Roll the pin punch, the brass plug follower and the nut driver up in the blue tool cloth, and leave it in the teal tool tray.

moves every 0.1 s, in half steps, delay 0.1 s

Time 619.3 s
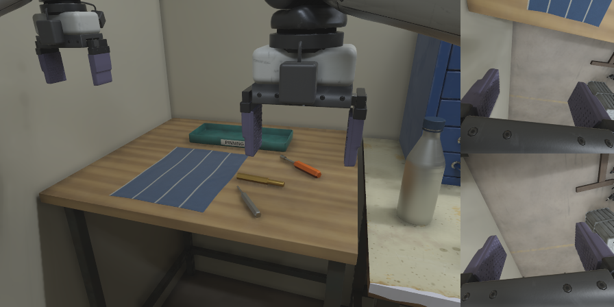C523 R519536332500600500595500467094e552501258 L432524395500600500595500467094e375506344

hold
B502500500
B508500498
B517500496
B526500495
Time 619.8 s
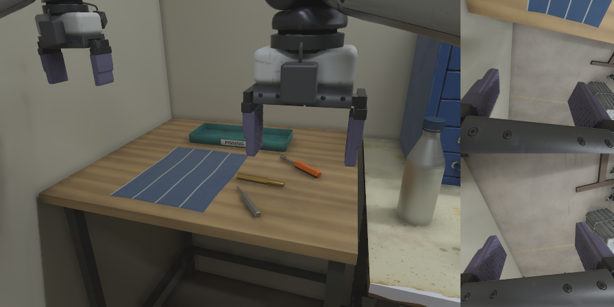C523 R520536333500600500594500467094e552501259 L433525397500600500594500467094e375506345

B534500494
B541500492
B548500490
B554500489
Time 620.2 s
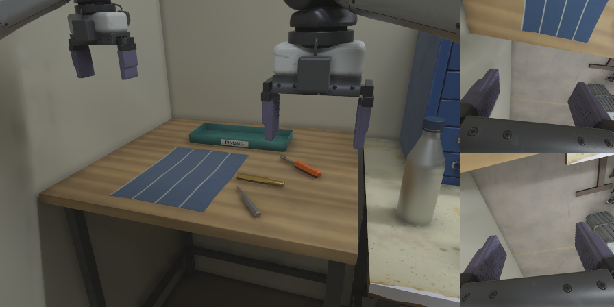C523 R527536346500600500594500465094e557501270 L442525411500600500594500465094e382506359

B559501488
B563502487
B566502487
B569503486
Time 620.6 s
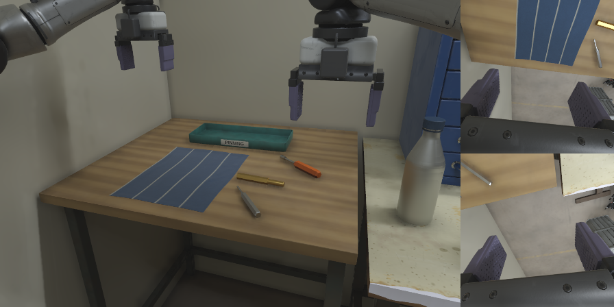C523 R539536367500600500592500462094e566501288 L456525435500600500592500462094e394506384

B570504486
B571505486
B570506486
B568506486
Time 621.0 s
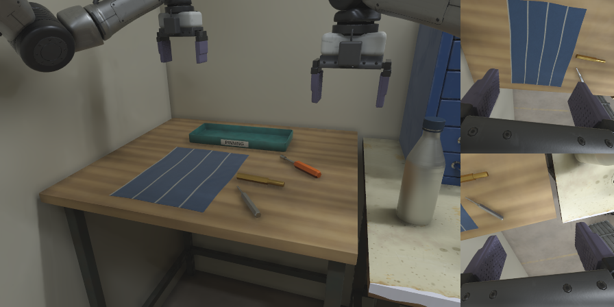C523 R552536392500600500591500458094e576501312 L472524463500600500591500458094e408506414

B565506487
B562507487
B557507488
B551506490
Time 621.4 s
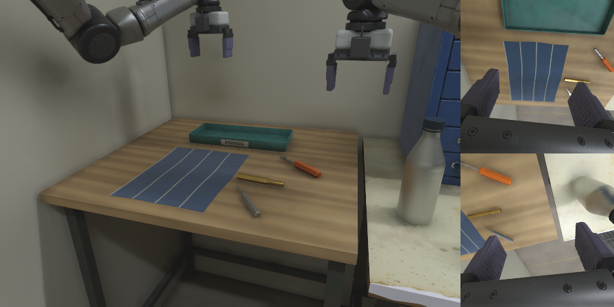C523 R565536414500600500589500454094e585501333 L488524489500600500589500454094e422506443

B545506491
B538506492
B530505494
B522503496
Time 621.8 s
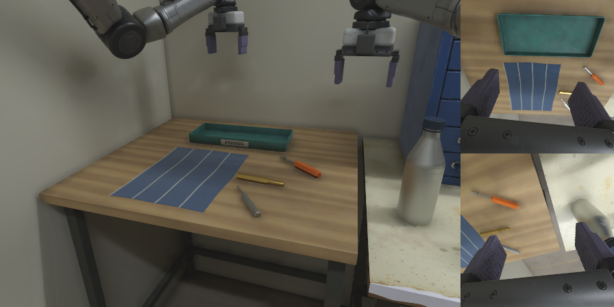C523 R573536429500600500588500452094e592501349 L498524506500600500588500452094e432506463

B514502497
B506501498
hold
hold
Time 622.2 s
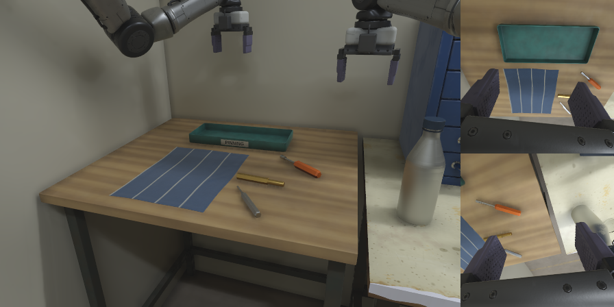C523 R575536433500600500587500451094e594501354 L501524510500600500587500451094e436506470

hold
hold
R486520505500488500460 L486520505500484500460e478502502
R469544507500476500460 L469544509500466500460e455502506
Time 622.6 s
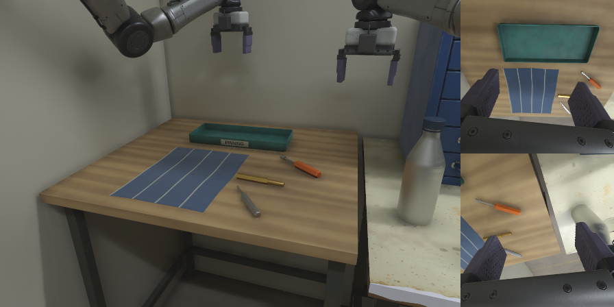C523 R575536433500600500588500452094e594501354 L501525510500600500588500452094e435506469

R451564512500462500460 L455558512500450500460e450510499
R445572513500448500460 L455560512500442500500e463522485
R449572513500442500466 L461558511500438500460e476528474
R451570512500442500500 L461556511500436500460
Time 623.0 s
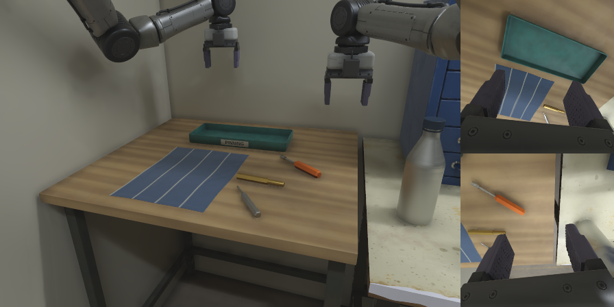C523 R565550435500600500598500482066e591505357 L492537512500600500599500489075e427508469

R449568513500442500500 L461552512500436500500
R449568513500440500500 L463552513500436500500
R449570513500442500500 L465550511502436500500
R449570513500446500500 L465550509502436500500
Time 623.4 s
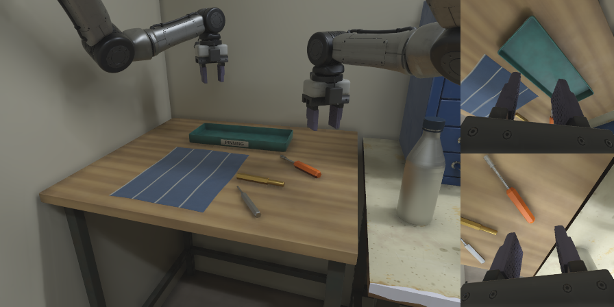C523 R554565438500600500596500526046e585509362 L484548515500600500593500536040e424514462

R453562512500456500500 L463552509500438500500
R465548509502470500500 L461554511500438500500
R482526504500486500500 L459558512500436500500
R494508499500496500500 L459560512500438500500
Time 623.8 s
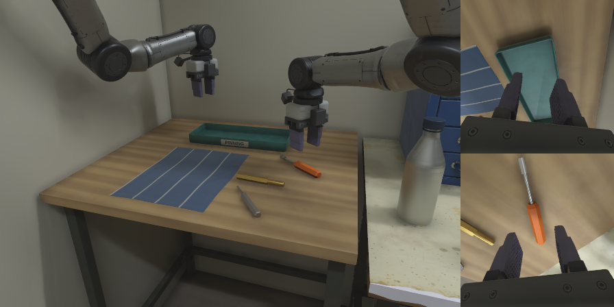C523 R545577441500600500585500553046e579513368 L475560518500600500566500575040e423519456

R500500500 L461556512500448500500
L467546511502462500500
L480528504502480500500
hold
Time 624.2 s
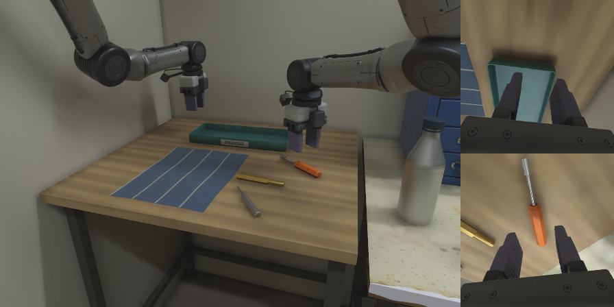C523 R545578441500600500585500553046e579513369 L468571520500600500536500593040e422521452

L500498500500500500500
L502498502
hold
L500500500
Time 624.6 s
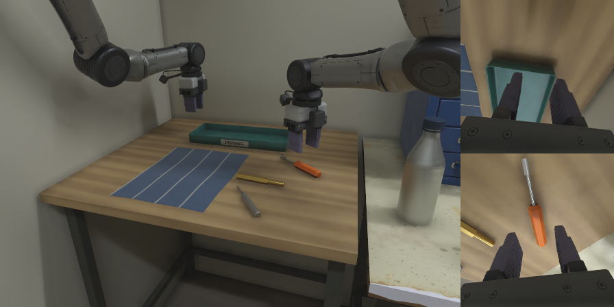C523 R545578441500600500585500553046e579513368 L467571520500600500535500594040e422522452

hold
L500500500e511504493
Le528508482
Le540512476
Le542510476
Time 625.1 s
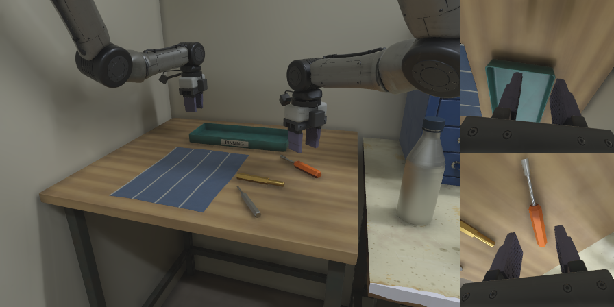C523 R545578441500600500585500553046e579513368 L467571520500600500535500593040e425522450

Le542508478
hold
hold
hold
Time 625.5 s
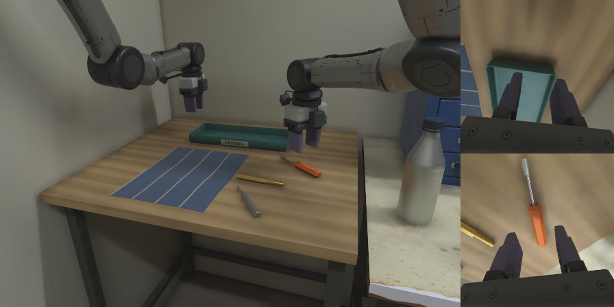C523 R545578441500600500585500553046e579513368 L468571520501600500535500593040e433524446

hold
hold
R500524500
R500548500500500502500
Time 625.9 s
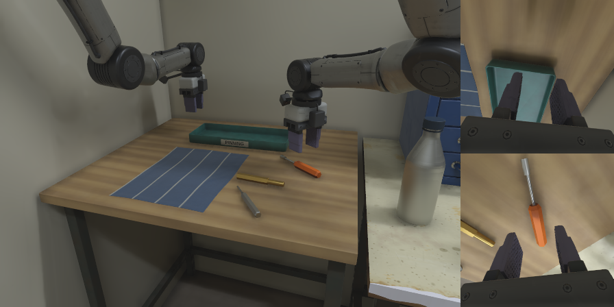C523 R545578441500600500585500553046e579513368 L467571520500600500536500593040e433524446

R498558500
R500554500
R500542500
R500530500
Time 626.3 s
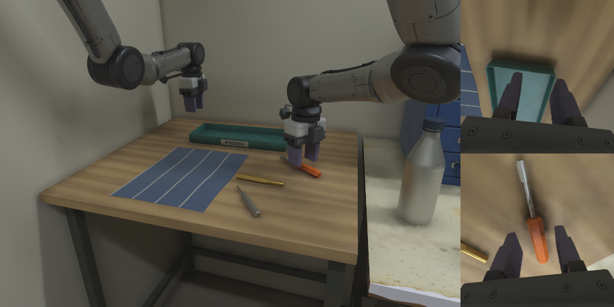C523 R545589441499600500585501553046e575516369 L467571520500600500535500593040e433524446

R500516500
hold
hold
R502500500500500500460
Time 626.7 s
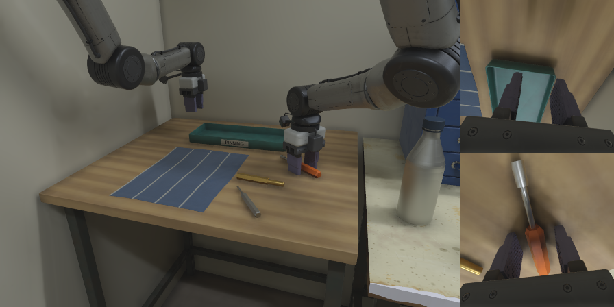C523 R545593441499600500585500553046e573517370 L467571520500600500535500593040e432524446

R500500500500500500460
R500500500500500500460
hold
R500500500500500500460
R500500500500500500466
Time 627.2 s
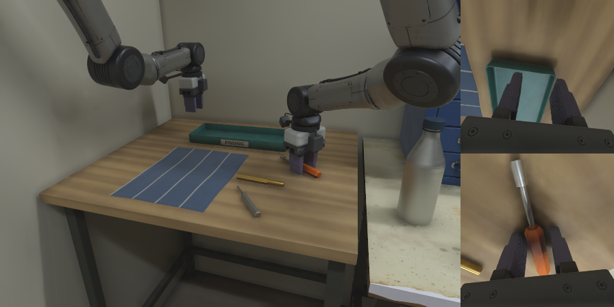C523 R545593441499600500585500553030e573517370 L467571520500600500535500593040e432524446

hold
hold
hold
hold
R496474502
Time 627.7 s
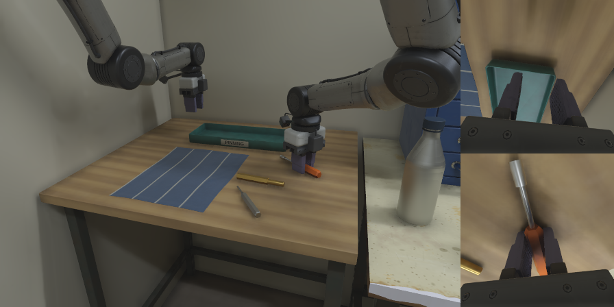C523 R545593441499600500585500553019e573517370 L467571520500600500535500593040e432524446

R490446503
R467432507500494500500
R441436509500484500500
R415458512500478500500
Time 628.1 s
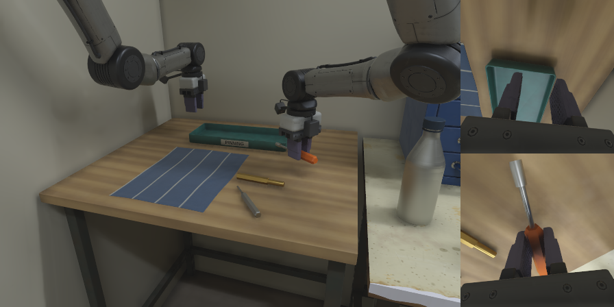C523 R540582441500600500583500556019e575516370 L468571520500600500535500593040e432524446

R402480515500474500500
R396494515498470500500e453508550
R394498514500468500500e449506552
R396500515500468500500
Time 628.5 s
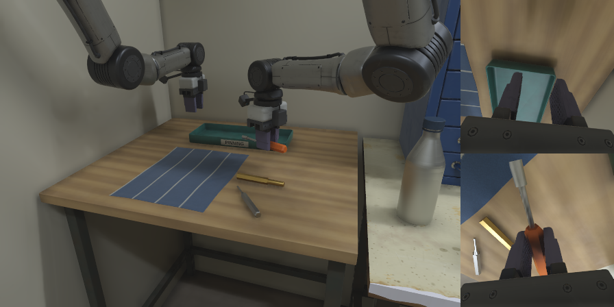C523 R519578445500600500570500572019e568517378 L467571520500600500535500593040e433524446

R396500515500468500500
R396500515500470500500
R396502515500470500500
R400512513500472500500
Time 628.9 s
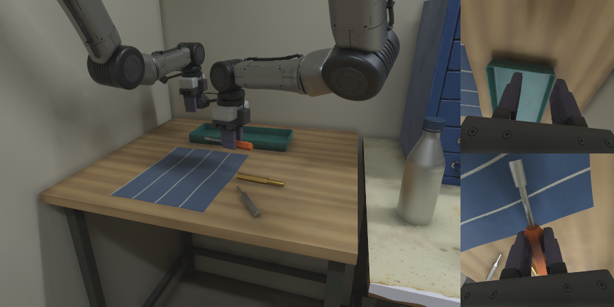C523 R497578448500600500551500586019e554518389 L467571520500600500535500593040e433524446

R406526514500476500500
R429546510500482500500
R455558506500490500500
R482554500500496502500
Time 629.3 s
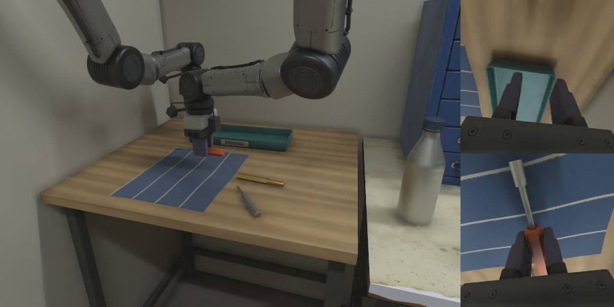C523 R479585451501600499536500593019e538519396 L467571520500600500535500593040e433524446

R494540499502498502510
R500522500502500500508
hold
hold
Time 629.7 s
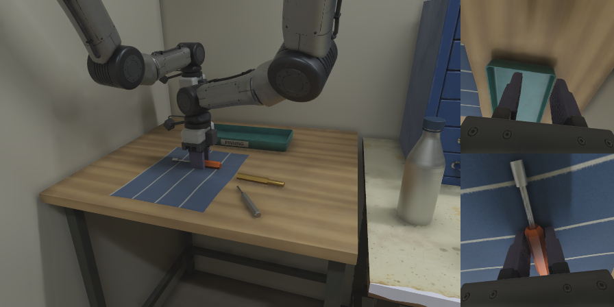C523 R477592451500600500536500593027e532520396 L467571520500600500535500593040e433524446

hold
hold
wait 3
R502474496
R507448491500502500519
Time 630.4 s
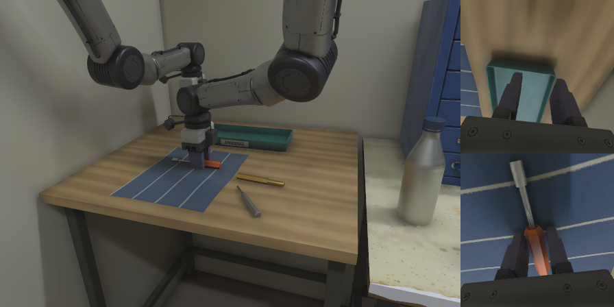C523 R477592451500600500536500593027e532520396 L467571520500600500535500593040e433524446

R519436472500512500500
R533440449498524500500
R545460426498536500500e567516444
R552482414500544500500
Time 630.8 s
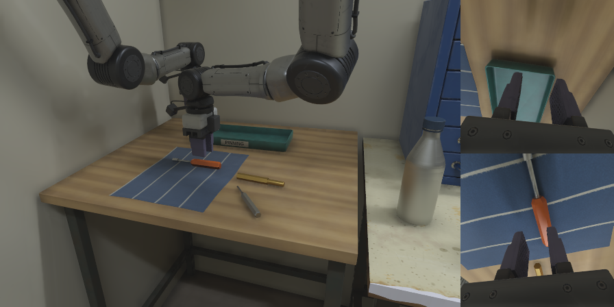C523 R481580445500600500544500590029e542521392 L467571520500600500535500593040e432524446

R554494411500548500500
R555498409498552500500
R555502409498552500500
R556502411500550500500
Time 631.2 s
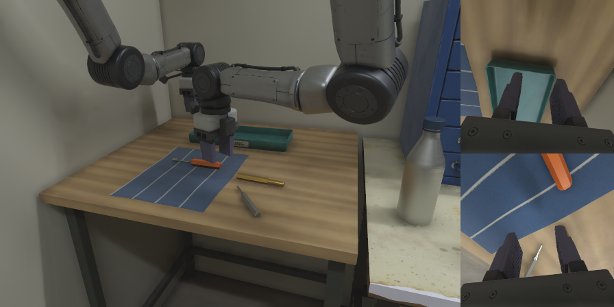C523 R492577426500600500572500570046e554525374 L467571520500600500535500593040e432524446

R556502411500546498500
R552500414498540498500
R543500428498532500500
R533500447500522500500
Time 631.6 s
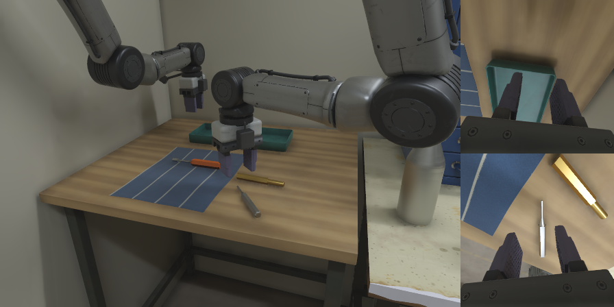C523 R504577407500600500591500541046e563526352 L467571520500600500535500593040e433524446

R519500472500510500500
hold
hold
hold
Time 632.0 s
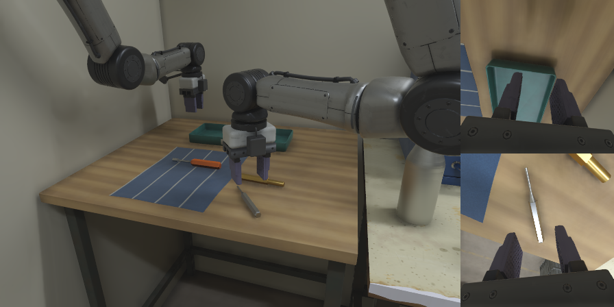C523 R508577400500600500595500532046e567525343 L467571520500600500535500593040e432524446

R498526498500502500500
R496550498500504500500
R496558498500504500500
R498554500e490506503
